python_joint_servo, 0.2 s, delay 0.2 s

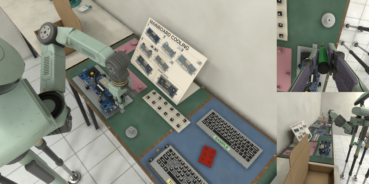R joints -61 112 60 134 53 95 0, 500 -73 191, 0 1 -100, -99 -17 0, 20. Torso joints 617. Base. Camera 223 -519 974, 38 45 -81, 77 -64 0
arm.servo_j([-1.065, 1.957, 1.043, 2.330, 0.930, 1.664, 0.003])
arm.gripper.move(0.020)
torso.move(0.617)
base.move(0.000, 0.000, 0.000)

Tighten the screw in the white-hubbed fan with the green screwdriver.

arm.servo_j([-1.254, 1.960, 1.045, 2.330, 0.922, 1.652, -0.756])
arm.gripper.move(0.000)
